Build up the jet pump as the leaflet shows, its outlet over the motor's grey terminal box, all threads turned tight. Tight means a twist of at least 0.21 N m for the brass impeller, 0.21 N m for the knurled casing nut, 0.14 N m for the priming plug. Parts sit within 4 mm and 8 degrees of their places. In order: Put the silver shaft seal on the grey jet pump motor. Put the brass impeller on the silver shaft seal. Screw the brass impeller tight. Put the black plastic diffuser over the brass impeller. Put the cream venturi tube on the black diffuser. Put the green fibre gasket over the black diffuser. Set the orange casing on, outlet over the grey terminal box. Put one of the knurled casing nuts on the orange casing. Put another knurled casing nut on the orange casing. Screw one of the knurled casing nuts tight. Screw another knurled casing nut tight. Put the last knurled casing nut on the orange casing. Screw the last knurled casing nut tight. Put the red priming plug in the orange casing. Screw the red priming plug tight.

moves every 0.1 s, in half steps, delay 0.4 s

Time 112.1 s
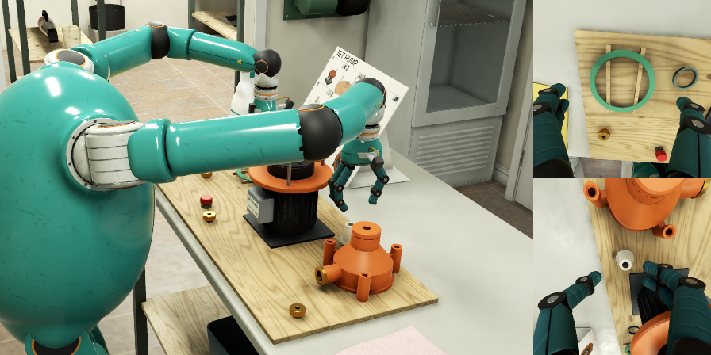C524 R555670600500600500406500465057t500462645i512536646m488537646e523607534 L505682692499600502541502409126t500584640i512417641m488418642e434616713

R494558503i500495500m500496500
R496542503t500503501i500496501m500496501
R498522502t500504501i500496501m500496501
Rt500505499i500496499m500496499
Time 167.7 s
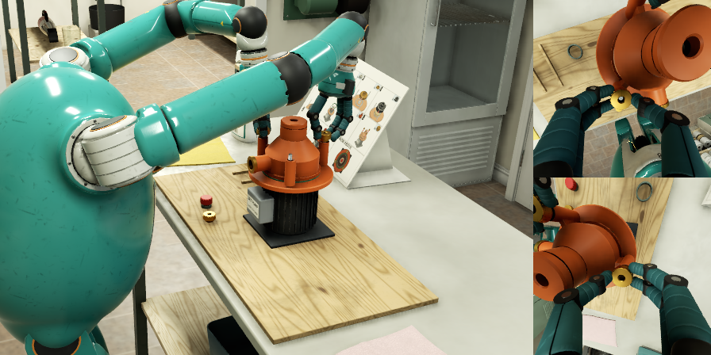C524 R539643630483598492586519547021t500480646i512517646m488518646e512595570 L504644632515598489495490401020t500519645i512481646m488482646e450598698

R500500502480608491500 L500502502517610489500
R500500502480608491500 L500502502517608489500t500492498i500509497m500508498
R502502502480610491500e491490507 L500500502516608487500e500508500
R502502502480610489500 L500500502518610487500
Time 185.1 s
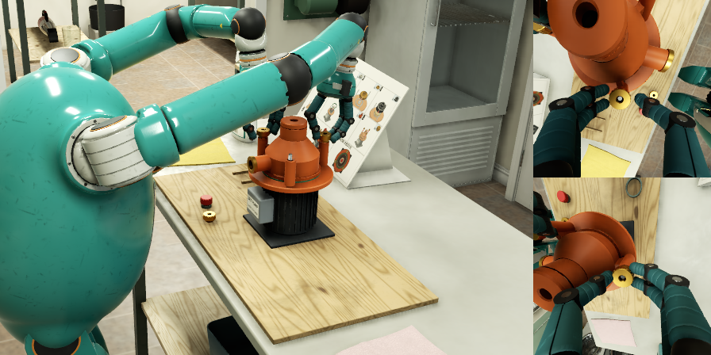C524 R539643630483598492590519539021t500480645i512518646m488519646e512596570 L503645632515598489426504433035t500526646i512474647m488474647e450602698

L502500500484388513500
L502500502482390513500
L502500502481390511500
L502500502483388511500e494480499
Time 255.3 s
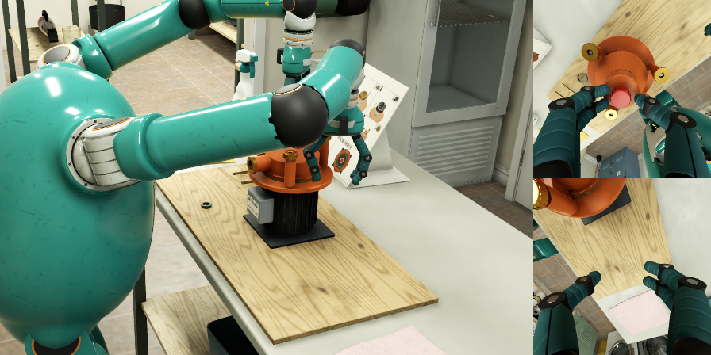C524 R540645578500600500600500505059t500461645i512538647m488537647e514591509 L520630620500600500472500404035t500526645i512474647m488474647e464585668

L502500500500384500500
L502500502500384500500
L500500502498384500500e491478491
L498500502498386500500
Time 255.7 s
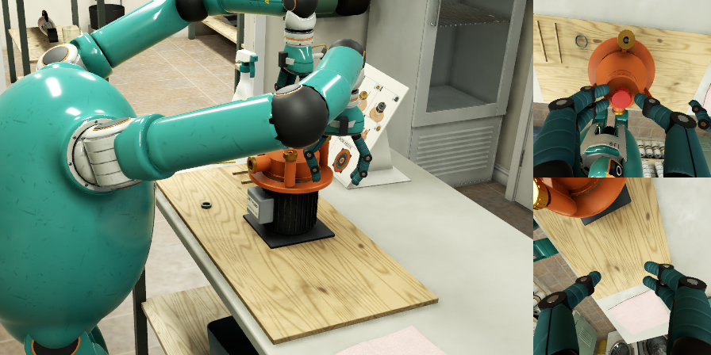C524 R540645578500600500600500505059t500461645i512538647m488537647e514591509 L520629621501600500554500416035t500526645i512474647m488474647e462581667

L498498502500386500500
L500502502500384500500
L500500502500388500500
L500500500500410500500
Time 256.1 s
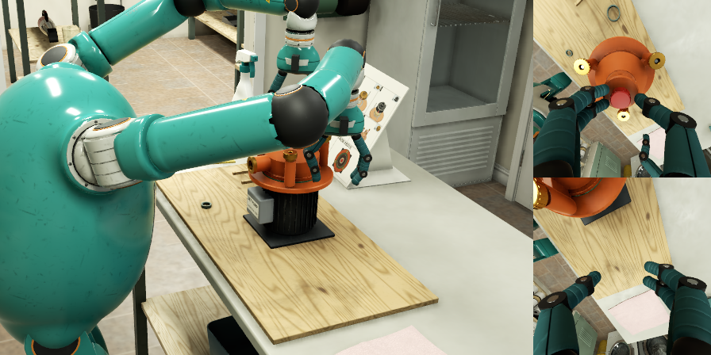C524 R540645578500600500600500505059t500461645i512538647m488537647e514591509 L521630621500600500599500486035t500526645i512474647m488474647e460577665

L498500500500434500500
L500500500500464500500
hold
hold
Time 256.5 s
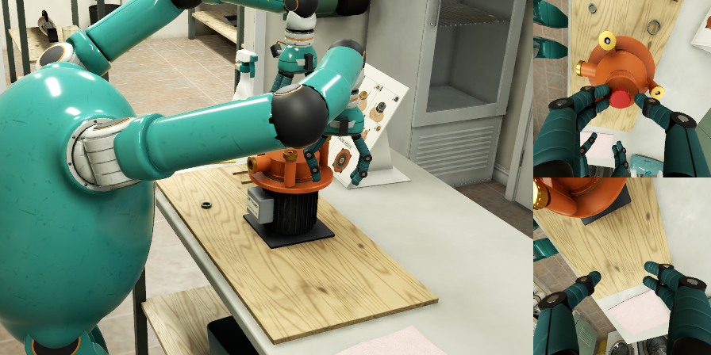C524 R540645578500600500600500505059t500461645i512538647m488537647e514591509 L520630621500600500576500565035t500526645i512474647m488474647e458573664

hold
L500498500500500500500t500493501i500508500m500509500
L498498500500498500500t500498500i500502500m500503500
L500498500t500487496i500511497m500511497
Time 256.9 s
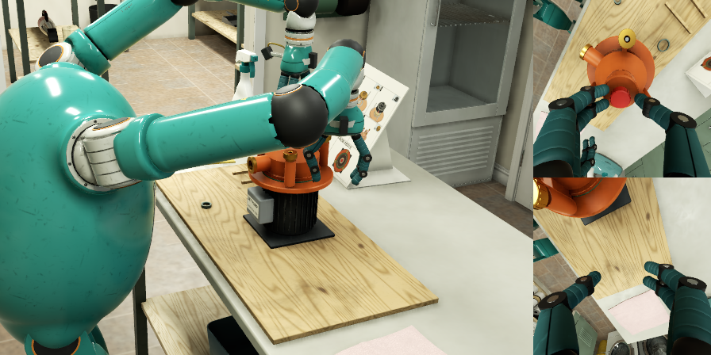C524 R540645578500600500600500505059t500461645i512538647m488537647e514591509 L520630621500600500552500585035t500526645i512474647m488474647e458571663

L500498500500502500500t500495500i500505500m500506500
L500500500500524500500t500497501m500504500
L500500500500550500500t500494498i500505498m500506498
L500502500500580500500t500481491i500514494m500514494
L502502500500602500500t500479489i500516493m500516493e507514507
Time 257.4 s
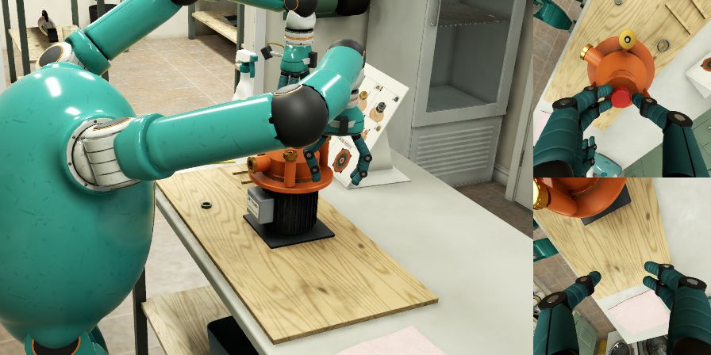C524 R540645578500600500600500505059t500461645i512538647m488537647e514591509 L520629621500600500552500586025t500521645i512479646m488480646e457571663

L500500500500610500500t500478490i500517494m500517494
L500500500502612500500
L500500500502614500500t500476488i500520492m500519492
L500500500500614500500t500473486i500522491m500522491
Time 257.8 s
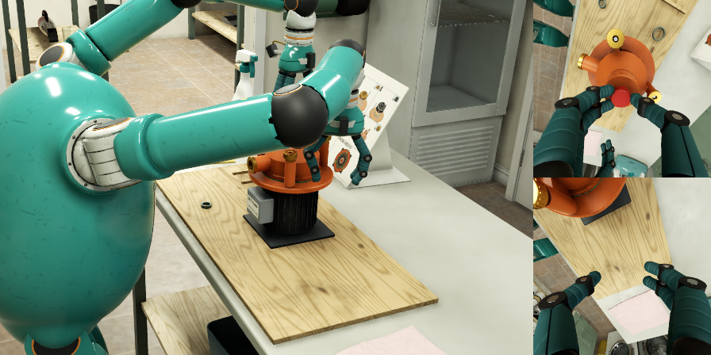C524 R540645578500600500600500505059t500461645i512538647m488537647e514591509 L520629621500600500578500563019t500518645i512482646m488483646e458573664

L498500500500612500500t500470484i500524490m500524490
L498500500500612500500
L498500500500614500500
L498502500500614500500e507512503
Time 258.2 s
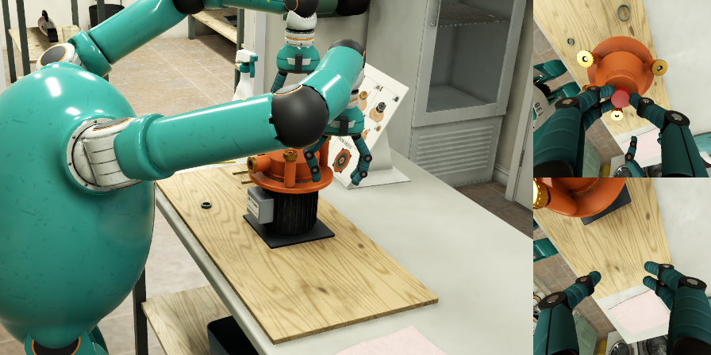C524 R540645578500600500600500505059t500461645i512538647m488537647e514591509 L520629621500600500599500485018t500517644i512482646m488483646e460577665

L498502500500614500500
L498502500500612500500
L498502502500612500500
L498502502500614500500
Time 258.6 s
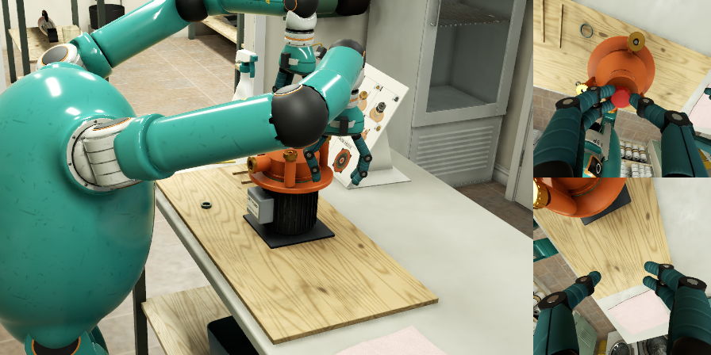C524 R540645578500600500600500505059t500461645i512538647m488537647e514591509 L520629620500600500555500416017t500517644i512483646m488484646e462582667

L498502502500614500500
L498502502500612500500
L498502502500612500500
L500502502500614502500e504508499
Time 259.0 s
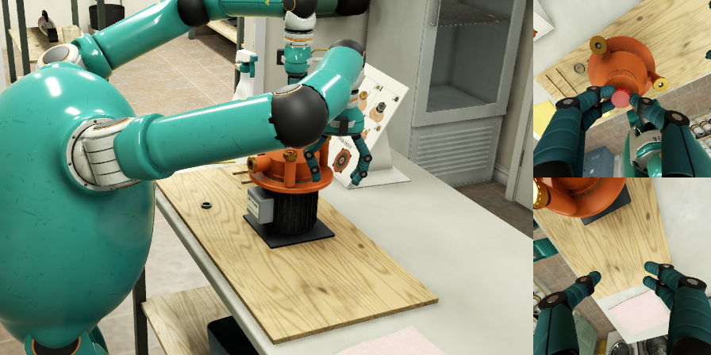C524 R540645578500600500600500505059t500461645i512538647m488537647e514591509 L520629620500600500475500403017t500517644i512483646m488484646e463585668

L500502502500614502500
L500502502500610500500
L500502502500590500500
L500502502500564500500
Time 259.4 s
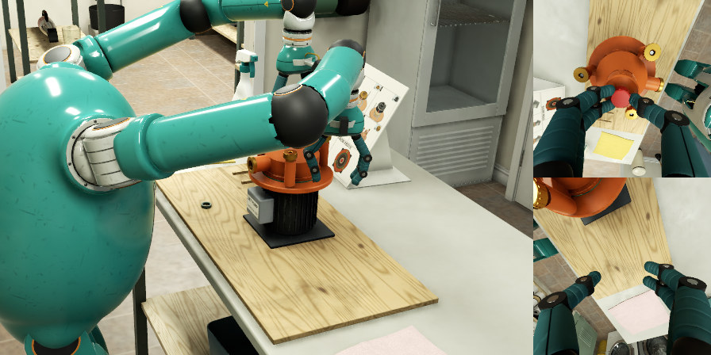C524 R540645578500600500600500505059t500461645i512538647m488537647e514591509 L520629621500600500411500454017t500517644i512483646m488484646e465588669

L500502500500534500500
L500502500500512502500
hold
hold
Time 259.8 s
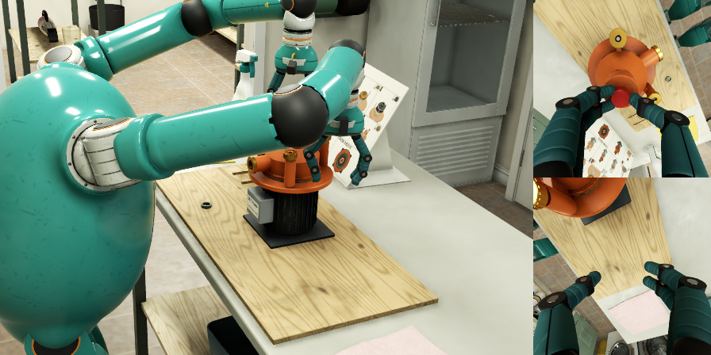C524 R540645578500600500600500505059t500461645i512538647m488537647e514591509 L520629621500600500404500529017t500517644i512483646m488484646e465590669

L500502500500500500500t500477489i500518493m500518493
Lt500492497i500506498m500506498
L500502500500502500500t500501500i500499500m500499500
L500502500500498500500t500502500i500498500m500498500
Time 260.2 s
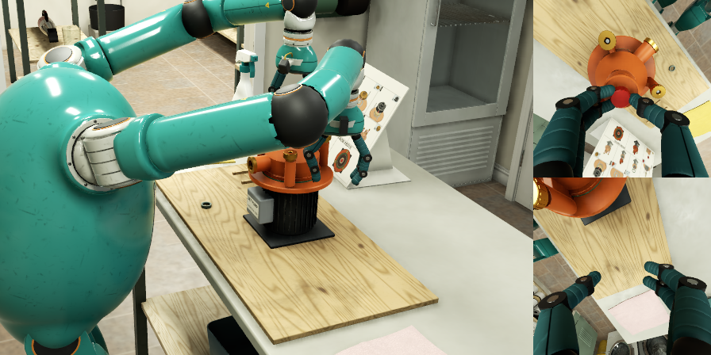C524 R540645578500600500600500505059t500461645i512538647m488537647e514591509 L520630621500600500410500544017t500517644i512483646m488483646e466591669

L500502500500476500500t500503500i500497500m500497500
L500502498500448500500t500504500i500496500m500496500
L500500498500418500500t500506500i500495500m500493500
L500498498500396500500m500495500
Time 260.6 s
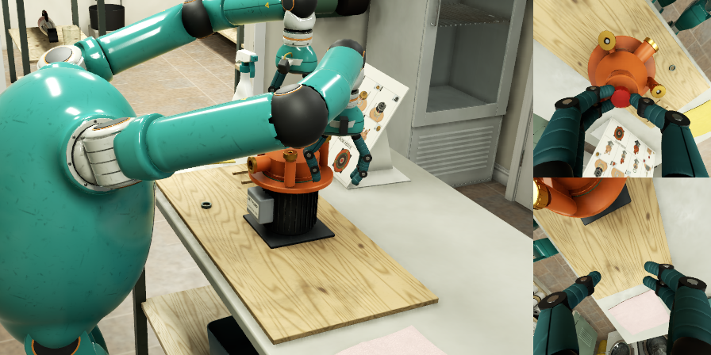C524 R540645578500600500600500505059t500461645i512538647m488537647e514591509 L520629621500600500411500545020t500518644i512481646m488482646e466591669

L500498498500386500500t500503501
L502500498500384500500
L502500498500382500500e493480495
L502500498500384500500
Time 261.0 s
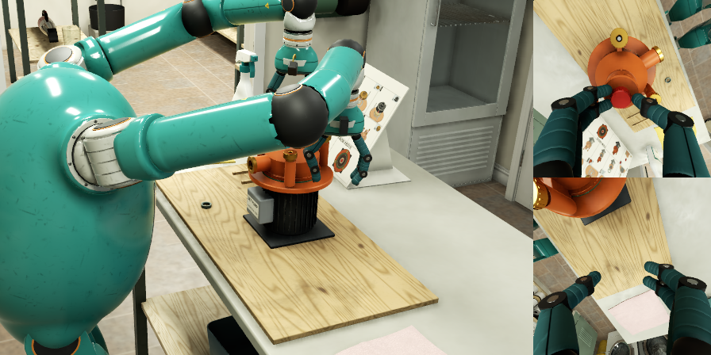C524 R540645578500600500600500505059t500461645i512538647m488537647e514591509 L520630621500600500401500511029t500523645i512477646m488478646e465590669

L502498500500384498500
L502500500500384498500
L502500500500384500500
L502500500500384500500
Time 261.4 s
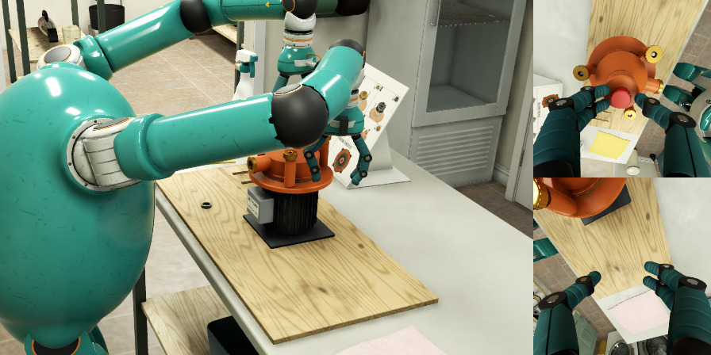C524 R540645578500600500600500505059t500461645i512538647m488537647e514591509 L520630620500600500426500432034t500526645i512475646m488475646e464587668

L502500500500384500500
L500500502500384498500e489478496
L500498502500384498500
L500498502498384500500
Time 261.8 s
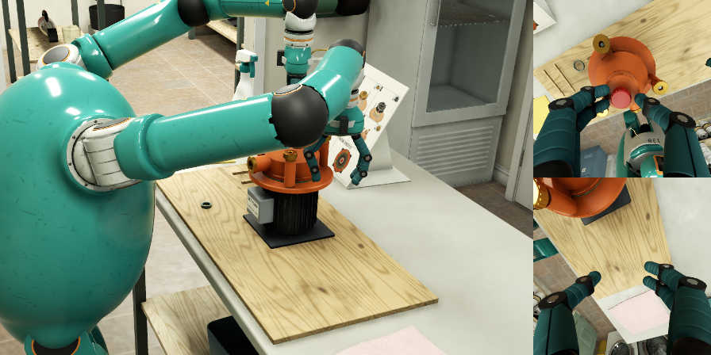C524 R540645578500600500600500505059t500461645i512538647m488537647e514591509 L520630620500600500503500400034t500526645i512475646m488475646e463584668

L502502502498384500500
L502500502500384500500
L500498502500384500500
L498500502500384500500e488476490
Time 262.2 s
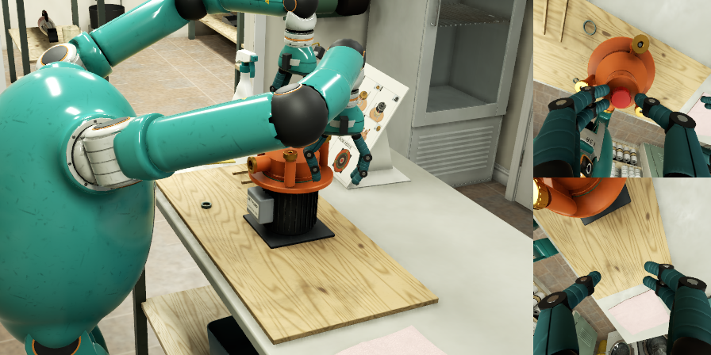C524 R540645578500600500600500505059t500461645i512538647m488537647e514591509 L520629621500600501578500437034t500526645i512475646m488475646e461579666

L498500502500384500500
L500500500500388500500
L500500500500408500500
L498500502500434500500
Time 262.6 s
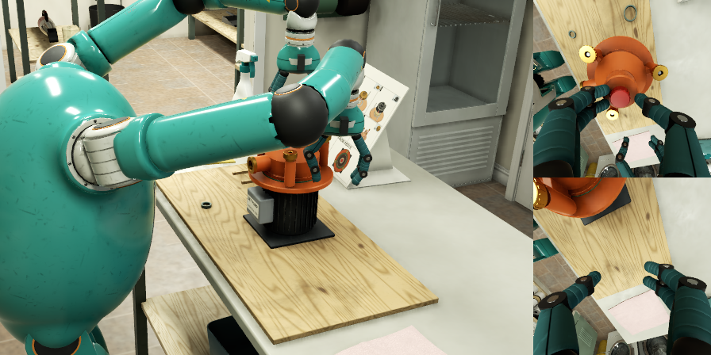C524 R540645578500600500600500505059t500461645i512538647m488537647e514591509 L521630621500600500598500519034t500526645i512475646m488475646e460576665

L498500500500466500500
L500500500
L502500500500498500500
hold
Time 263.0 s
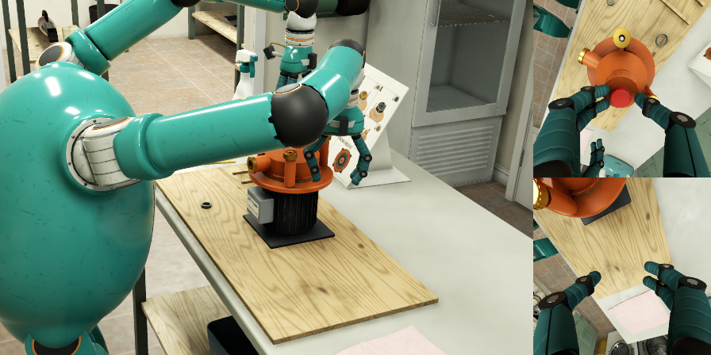C524 R540645578500600500600500505059t500461645i512538647m488537647e514591509 L520630621500600500556500583034t500526645i512475646m488475646e458572662

L500500500
Lt500496500i500503500m500503500
Lt500489500i500511500m500511500
L500500500500498500500t500492498i500505499m500506499
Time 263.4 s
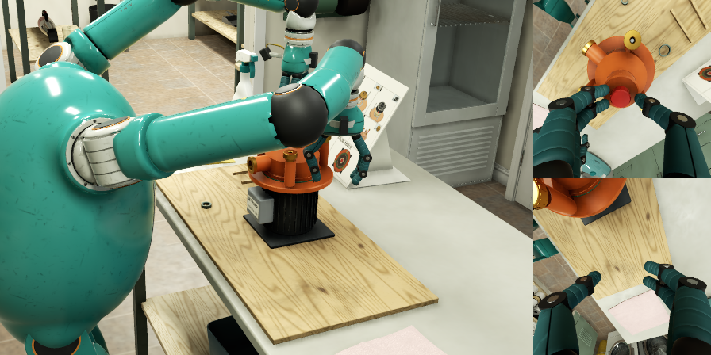C524 R540645578500600500600500505059t500461645i512538647m488537647e514591509 L520630621500600500542500591034t500526645i512475646m488475646e457571662

Lt500498500i500501500m500502500
L500500500500502500500t500495498i500503499m500503499
L500500500500524500500t500482493i500514496m500513496
L500500500500550500500t500471486i500523491m500523491
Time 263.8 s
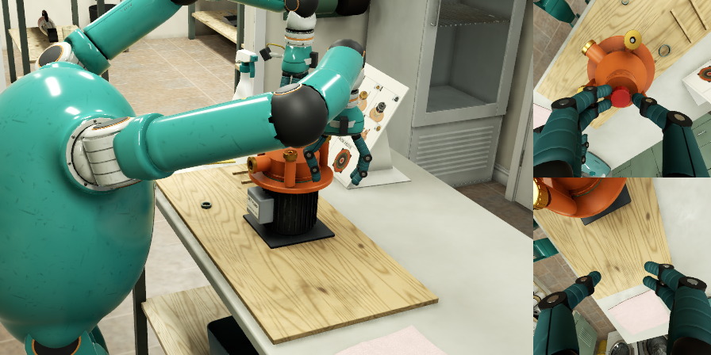C524 R540645578500600500600500505059t500461645i512538647m488537647e514591509 L520630621500600500542500591023t500520646i512480646m488480646e457571662

L500500500500580500500t500469483i500525489m500525489
L500500498500604500500
L500500498500614500500
L500500498500616500500e509516507
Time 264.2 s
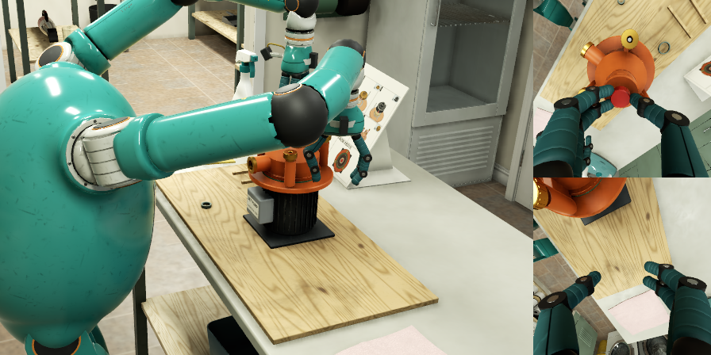C524 R540645578500600500600500505059t500461645i512538647m488537647e514591509 L520630621500600500552500585019t500518645i512481646m488482646e458571662

L500500498500616500500
L500500498500616500500
L498500500500616500500
L498500500500616500500
